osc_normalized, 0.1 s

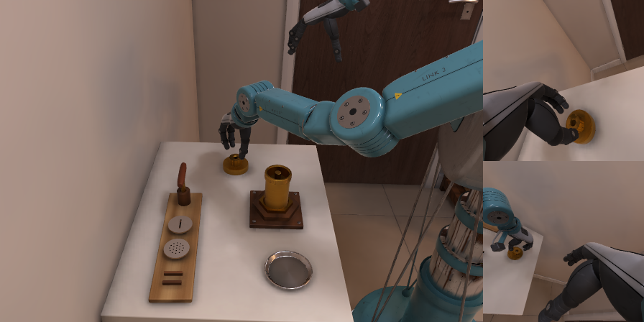R 468 -67 290, 0 0 -100, 100 0 0, 96, tips 15 -13 123, 21 106 124, 4 106 125. L 605 88 59, 0 0 -100, -86 51 0, 43, tips 15 -18 124, 24 -76 125, 7 -76 125. Base. Camera 208 888 657, 35 -74 -58, -90 -44 1

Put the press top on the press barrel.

[0.000, 0.000, 0.000, 0.000, 0.000, 0.000, -1.00, 0.000, 0.000, 0.000, 0.000, 0.000, 0.000, 0.000, 0.000, 0.000, 0.000, 0.000, -0.025, 0.000, 0.000, 0.000, 0.10, 0.000, 0.000, 0.000, 0.000, 0.000, 0.000, 0.000, 0.000, 0.000, 0.000, 0.000, 0.000]
